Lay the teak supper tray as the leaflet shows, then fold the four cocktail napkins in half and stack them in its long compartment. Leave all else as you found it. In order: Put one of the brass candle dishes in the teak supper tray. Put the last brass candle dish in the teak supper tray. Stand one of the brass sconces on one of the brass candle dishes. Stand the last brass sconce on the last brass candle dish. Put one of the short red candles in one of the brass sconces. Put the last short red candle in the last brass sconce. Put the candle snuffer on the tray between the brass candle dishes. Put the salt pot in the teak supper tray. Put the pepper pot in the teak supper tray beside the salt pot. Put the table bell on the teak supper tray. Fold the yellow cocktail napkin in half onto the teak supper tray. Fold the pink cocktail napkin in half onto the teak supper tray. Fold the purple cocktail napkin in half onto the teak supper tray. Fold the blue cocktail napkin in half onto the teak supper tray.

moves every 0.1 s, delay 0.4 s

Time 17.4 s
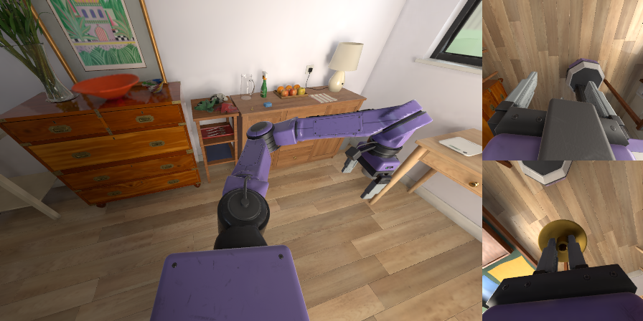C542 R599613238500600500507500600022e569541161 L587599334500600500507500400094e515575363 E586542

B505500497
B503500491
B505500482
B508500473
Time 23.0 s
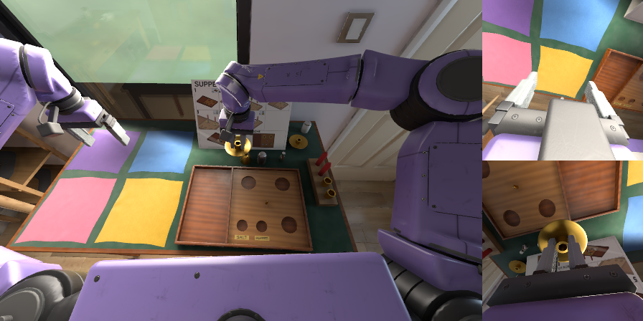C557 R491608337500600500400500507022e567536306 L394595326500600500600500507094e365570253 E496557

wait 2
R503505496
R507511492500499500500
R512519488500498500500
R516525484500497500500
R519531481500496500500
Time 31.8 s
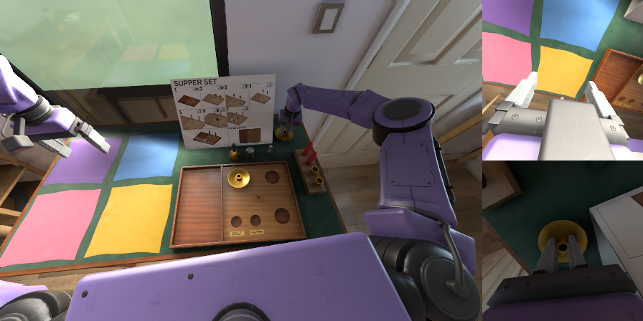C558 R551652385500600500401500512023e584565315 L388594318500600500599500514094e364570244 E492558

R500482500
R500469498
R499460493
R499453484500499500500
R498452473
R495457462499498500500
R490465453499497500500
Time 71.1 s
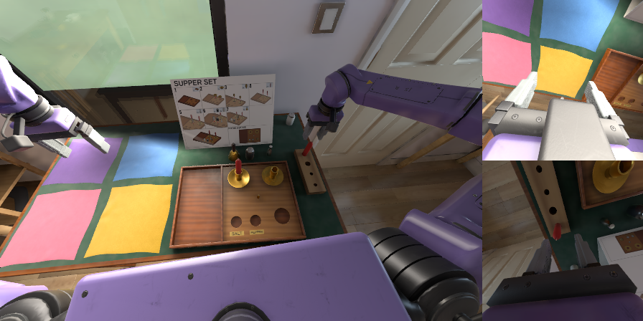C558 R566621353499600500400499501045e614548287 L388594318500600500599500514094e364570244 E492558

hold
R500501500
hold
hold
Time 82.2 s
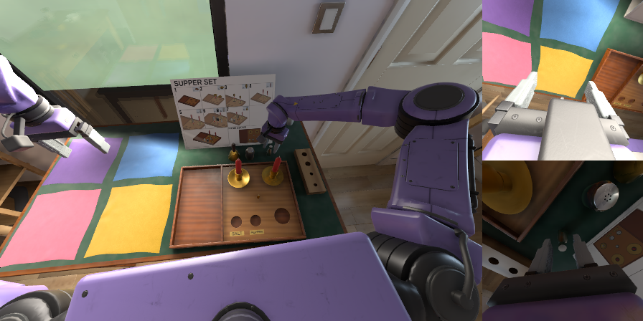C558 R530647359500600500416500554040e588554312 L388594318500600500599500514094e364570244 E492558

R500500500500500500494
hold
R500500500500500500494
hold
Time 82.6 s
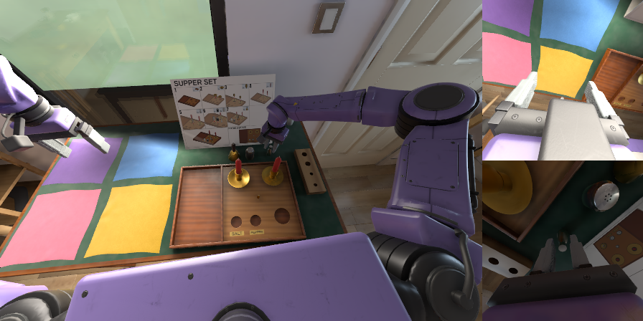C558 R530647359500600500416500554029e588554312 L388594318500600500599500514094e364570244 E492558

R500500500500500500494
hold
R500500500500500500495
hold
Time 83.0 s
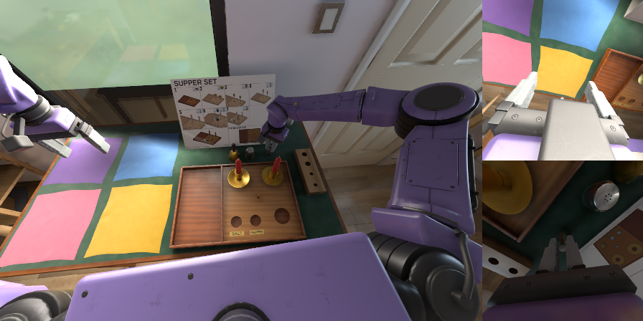C558 R530647359500600500416500554017e588554312 L388594318500600500599500514094e364570244 E492558

hold
hold
R501492500
R500483500
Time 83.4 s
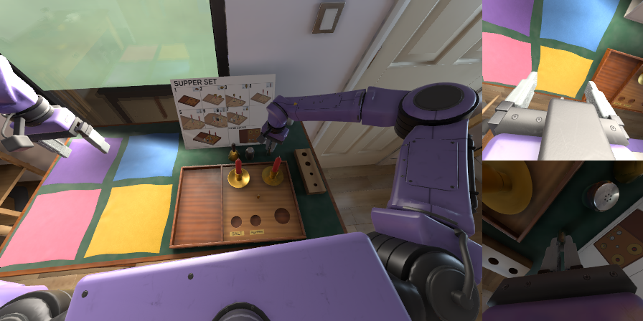C558 R530647359500600500416500554012e588554312 L388594318500600500599500514094e364570244 E492558

R499471499
R495464497
R485461493
R473462487
R462466481
R458469476
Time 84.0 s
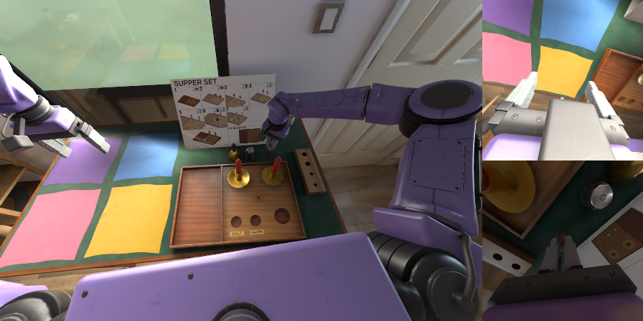C558 R530642359500600501416500554012e589552311 L388594318500600500599500514094e364570244 E492558

R464476466
R473484455
R484491446
R491496441
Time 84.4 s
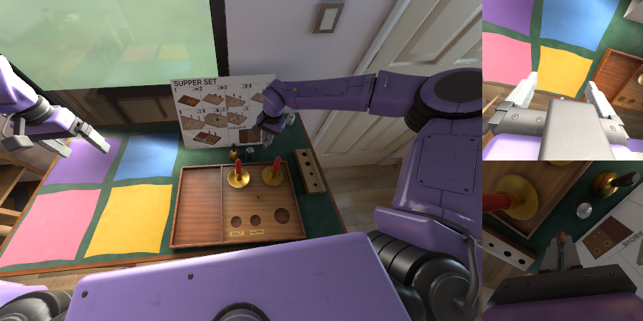C558 R522630356500600501416500554012e587547310 L388594318500600500599500514094e364570244 E492558

R495498439
R497500439
R500500439
R502500439
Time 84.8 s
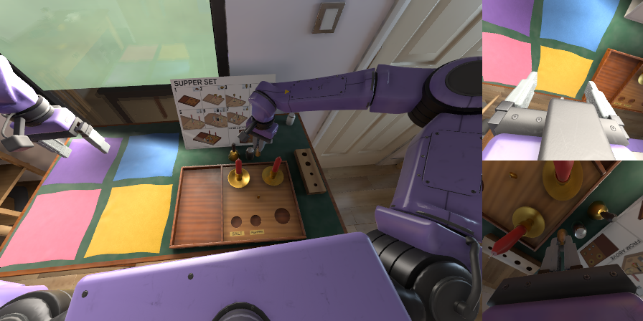C558 R514625342500600501416500554012e585542309 L388594318500600500599500514094e364570244 E492558

R504501440
R504503444
R503512455
R502520469
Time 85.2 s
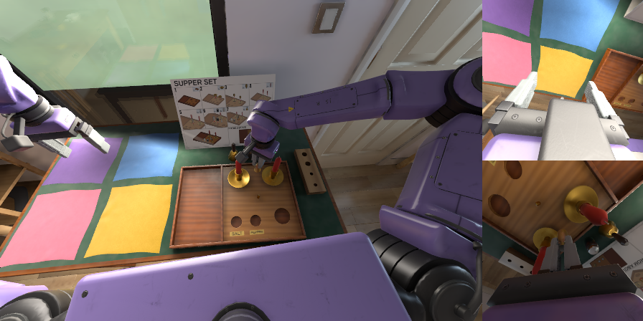C558 R513625324500600501416500554012e588540306 L388594318500600500599500514094e364570244 E492558

R501525483
R501524492
R501516497
hold
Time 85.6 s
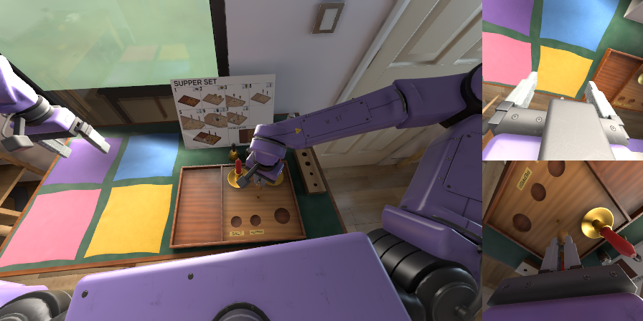C558 R513627308500600501416500554012e591539304 L388594318500600500599500514094e364570244 E492558

hold
hold
hold
R500504500
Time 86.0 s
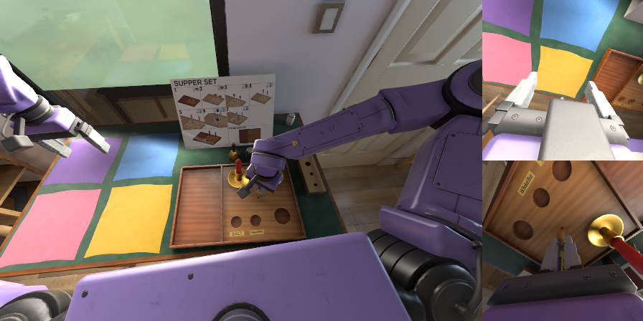C558 R514633304500600500416500554012e589541306 L388594318500600500599500514094e364570244 E492558

R500507500
R500510500
R500511500
R500512500
R500512500
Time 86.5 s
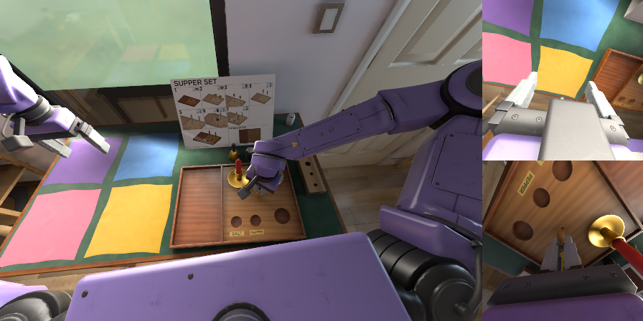C558 R514634304500600500416500554012e589542306 L388594318500600500599500514094e364570244 E492558

R500512500
R500512500
R500511500
R500510500
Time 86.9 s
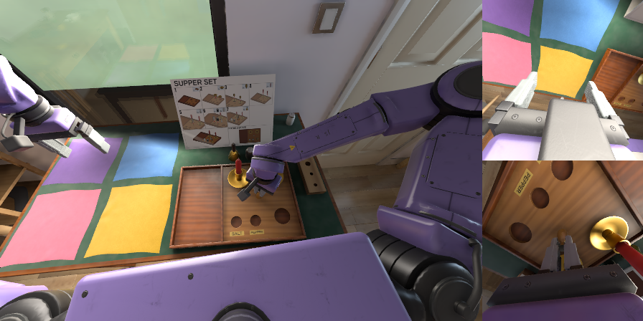C558 R514638304500600500416500554012e588543308 L388594318500600500599500514094e364570244 E492558

R500507500
R500504500
hold
hold
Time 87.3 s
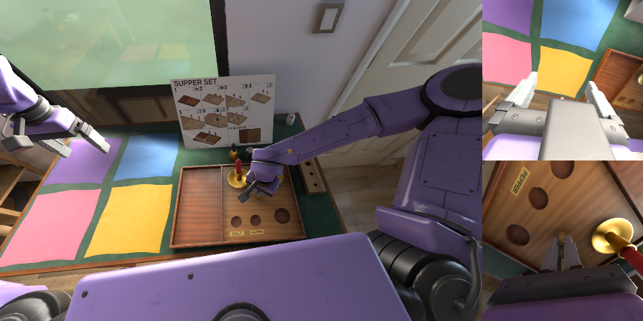C558 R514641304500600500416500554012e587545309 L388594318500600500599500514094e364570244 E492558

R500501500499500500530
hold
hold
hold
hold
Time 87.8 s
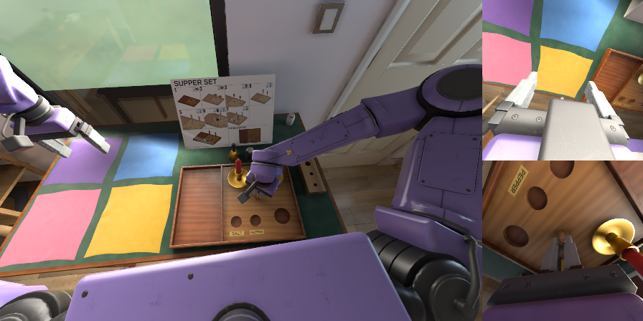C558 R514642305500600501416500554012e586545310 L388594318500600500599500514094e364570244 E492558

hold
R500491500500500500519
R500482500
R500470500
R500461501
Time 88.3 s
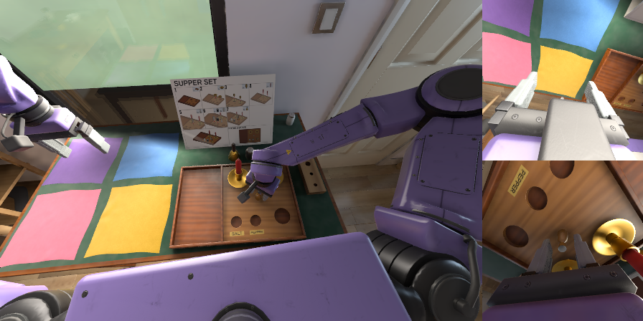C558 R514643305500600500416500554042e586546310 L388594318500600500599500514094e364570244 E492558

R501453502
R502446505500499500500
R503442508500498500500
R505441512500497500500
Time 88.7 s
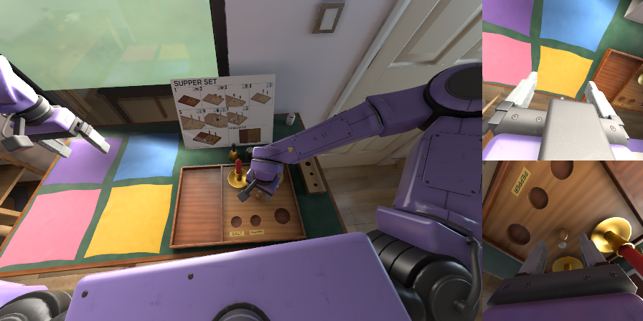C558 R514639304500600500416500554061e588544308 L388594318500600500599500514094e364570244 E492558

R512445518500497500500
R520453526501496499500
R531467534502496498500
R538481540503496498500
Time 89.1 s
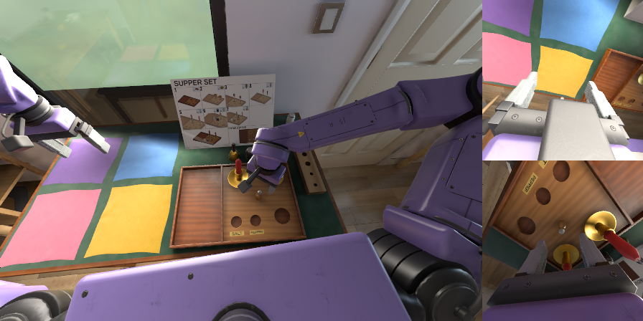C558 R514623306500600500416500554061e592538302 L388594318500600500599500514094e364570244 E492558

R543491543504496498500
R546496545504496497500
R547498545504495497500
R547499546504495497500
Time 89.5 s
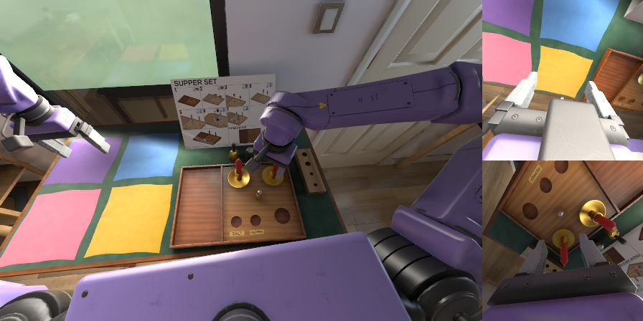C558 R519608313500600501414500550061e599534295 L388594318500600500599500514094e364570244 E492558

R545501547505495497500
R543503549505496497500
R538508552506496496500
R532513555506496496500
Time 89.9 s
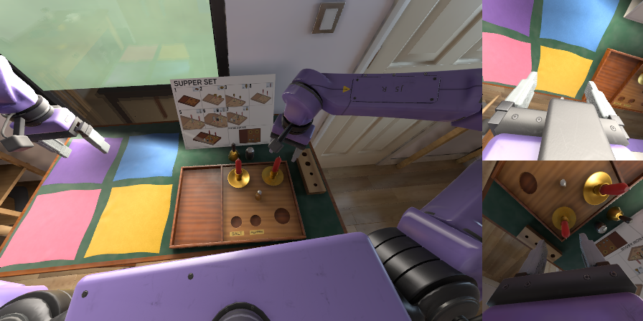C558 R532605326502600505411499546061e607537289 L388594318500600500599500514094e364570244 E492558

R527518558507496496500
R524520559508496496500
R523521559508496496500
R523521559508496497500
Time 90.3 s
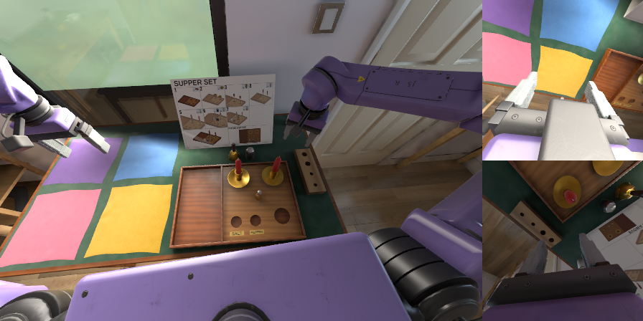C558 R545606340503599510409499542061e611540286 L388594318500600500599500514094e364570244 E492558

R522521559508496497500
R521521560508496497500
R518523560508496497500
R515525559507496497500
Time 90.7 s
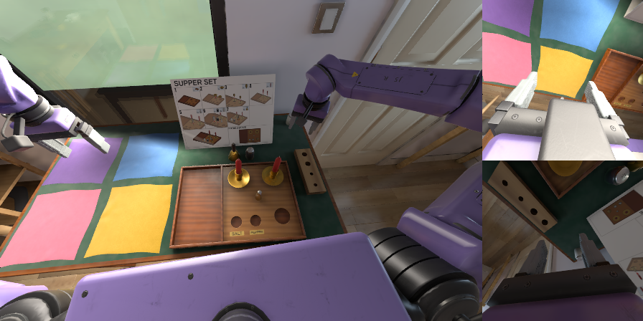C558 R553611357506598516407500538061e608541291 L388594318500600500599500514094e364570244 E492558

R509528558507496497500
R504530557506497498500
R500532555505497498500
R498532551504497499500
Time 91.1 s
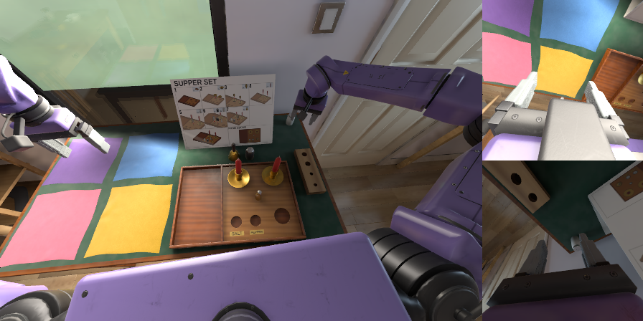C558 R559617375508597524406500534061e603544297 L388594318500600500599500514094e364570244 E492558

R499533544504498499500
R499532535
R501529525
R501525516
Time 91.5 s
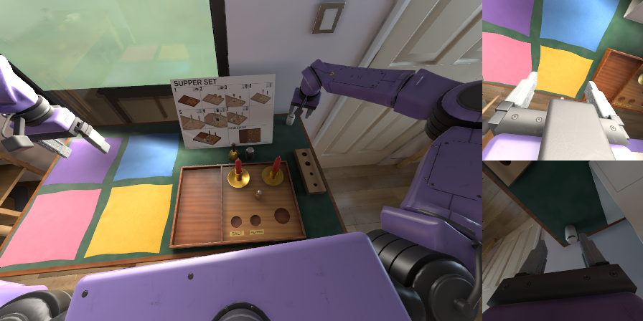C558 R561626393510595529405500531061e595550306 L388594318500600500599500514094e364570244 E492558

R501517509
hold
hold
hold
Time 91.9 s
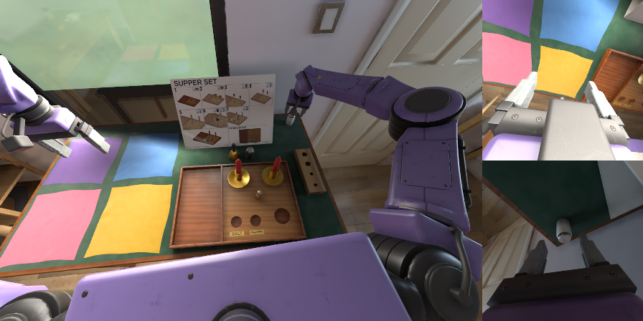C558 R561635404510594531404500529061e587558313 L388594318500600500599500514094e364570244 E492558

hold
R501508503
R502516505
R503524508
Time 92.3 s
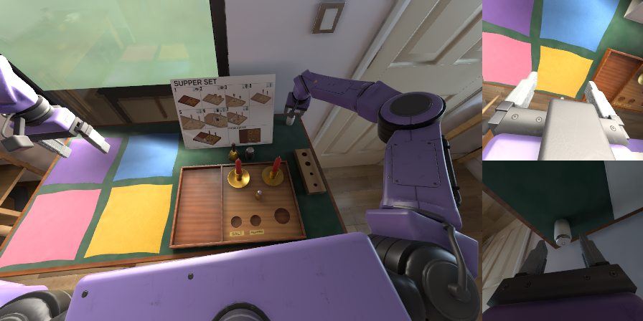C558 R561639407510594532404500529061e585561315 L388594318500600500599500514094e364570244 E492558

R503528510
R503527510
R502524508
R502516505
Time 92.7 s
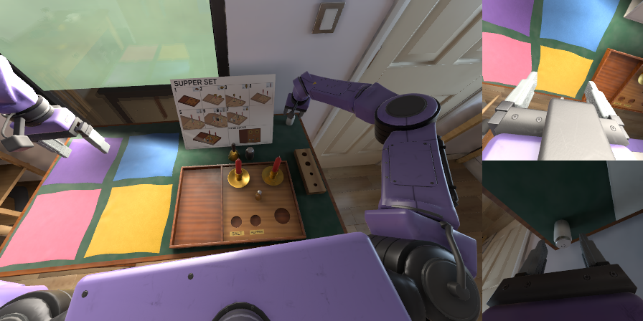C558 R561642408510594532404500529061e584562315 L388594318500600500599500514094e364570244 E492558

hold
hold
hold
hold
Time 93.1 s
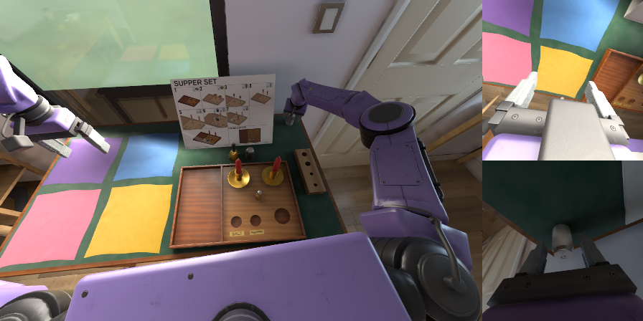C558 R562650410510594532404500529061e580568317 L388594318500600500599500514094e364570244 E492558

R500500500500500500492
hold
R500500500500500500492
hold
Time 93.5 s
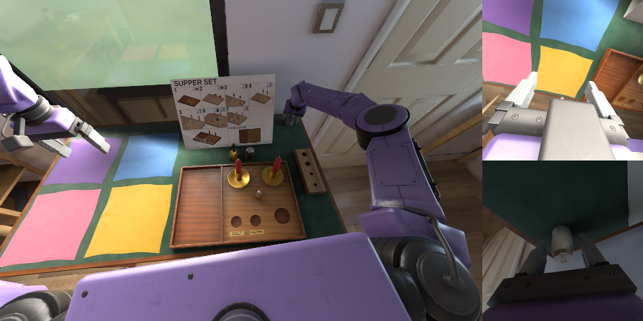C558 R562651411510594533404500529061e579570318 L388594318500600500599500514094e364570244 E492558

R500500500500500500492
hold
R500500500500500500492
hold
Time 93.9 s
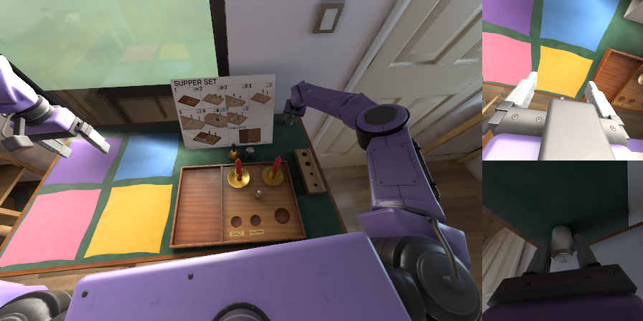C558 R562652411510594532404500529045e579570318 L388594318500600500599500514094e364570244 E492558

R500500500500500500492
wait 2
R500491499
R500482497
R500470494
R499463488
R497457480
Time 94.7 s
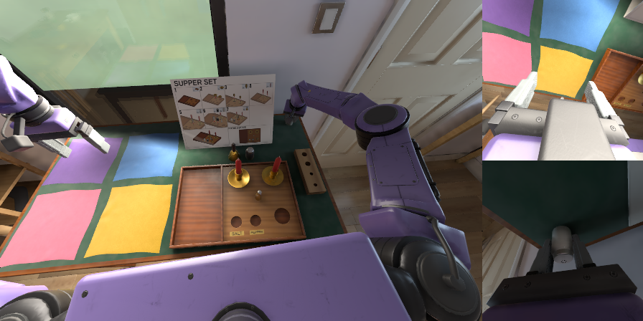C558 R562652411510594532404500529037e579570318 L388594318500600500599500514094e364570244 E492558

R497454471500501500500
R496454463500502500500
R495455457500503500500
R495456454499504500500
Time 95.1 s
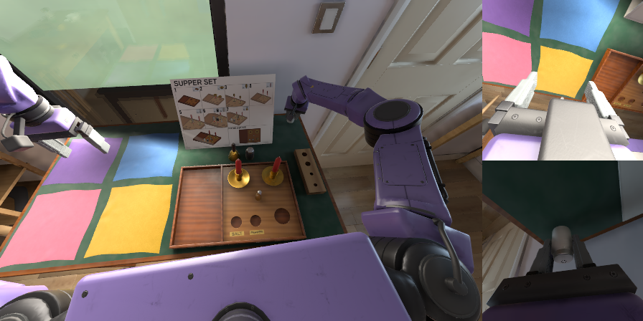C558 R562645409510594533404500529037e582565316 L388594318500600500599500514094e364570244 E492558

R494457452499504500500
R493458452499504500500
R490461451499505500500
R484464451499506500500
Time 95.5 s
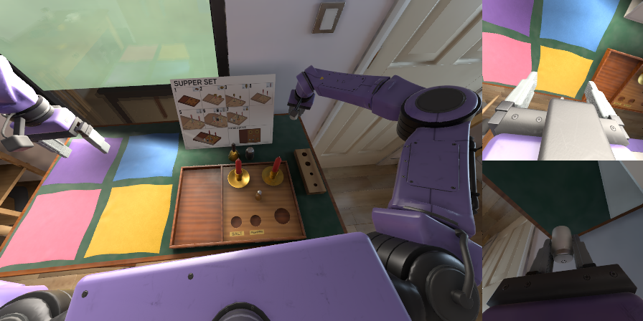C558 R561631400510594533405500530037e591554310 L388594318500600500599500514094e364570244 E492558

R478469451499508500500
R471473451499509500500
R468476451499510500500
R465478451499510500500
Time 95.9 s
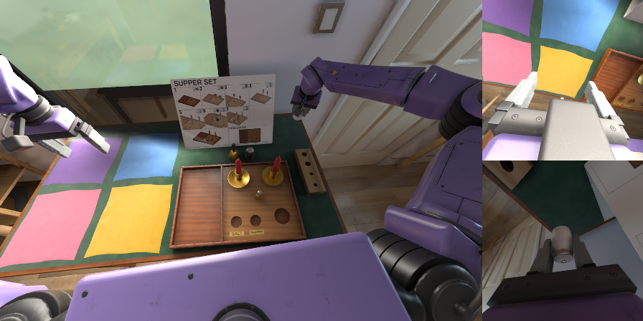C558 R559618386511594533406499534037e599545301 L388594318500600500599500514094e364570244 E492558

R465479451500511499500
R465479451500511499500
R465480451500511500500
R465482450499512500500
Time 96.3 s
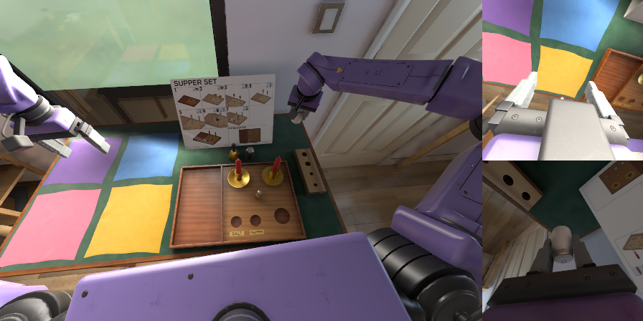C558 R551609371514594531409499542037e601538296 L388594318500600500599500514094e364570244 E492558

R465485449499513500500
R466490447499516500500
R466495446499518500500
R467499445499519500500
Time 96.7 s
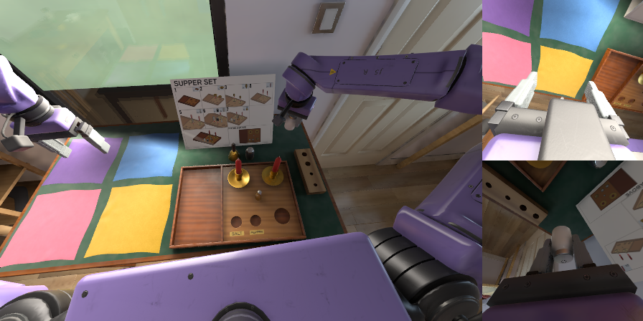C558 R541603356518594530415500552037e598532293 L388594318500600500599500514094e364570244 E492558

R467501444499520500500
R468502444500520500500
R467503444500520500500
R467506444500520500500
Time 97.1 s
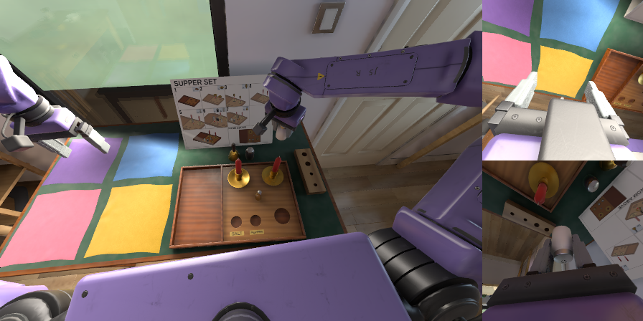C558 R530599341522594527424500565037e593527293 L388594318500600500599500514094e364570244 E492558

R467511445499519500500
R467518448499518501500
R468525451499516501500
R468530453499515501500
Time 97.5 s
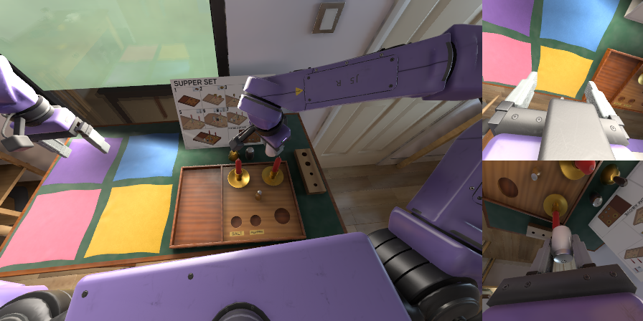C558 R521599324527594522439500579037e584523295 L388594318500600500599500514094e364570244 E492558

R468533454499514501500
R468535455500514501500
R469537456500513501500
R472542459499511501500
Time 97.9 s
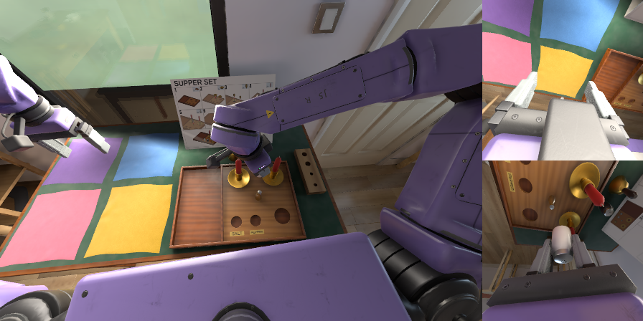C558 R511604308531594516455500589037e573523300 L388594318500600500599500514094e364570244 E492558

R477546463499508501500
R482551469
R487552475
R492550482
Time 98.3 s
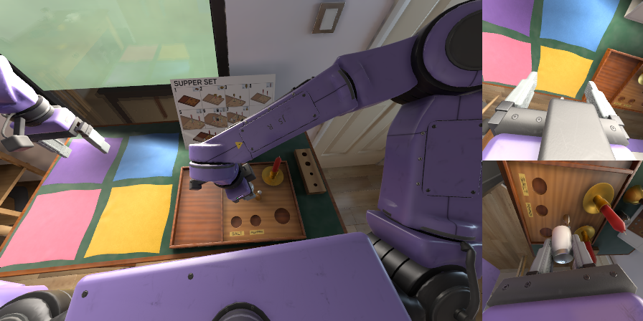C558 R501614295533594512469499595037e558527306 L388594318500600500599500514094e364570244 E492558

R495545488
R497537494
R498529497
R499518499500500500500
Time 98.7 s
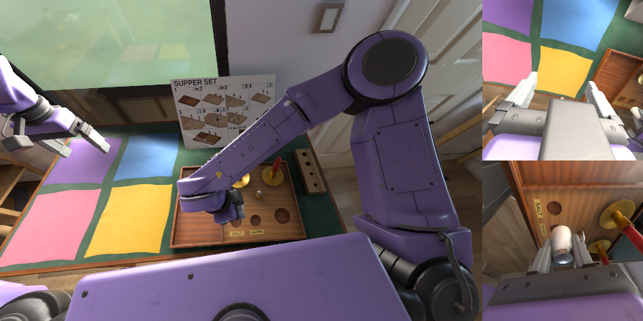C558 R495628285534594509475500597037e544536310 L388594318500600500599500514094e364570244 E492558

R500510499
hold
hold
hold
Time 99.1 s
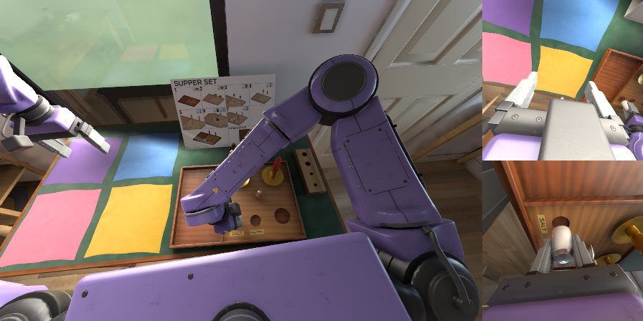C558 R494641282533594508476500597037e537544312 L388594318500600500599500514094e364570244 E492558

hold
R500502500
R500505500
R500508500
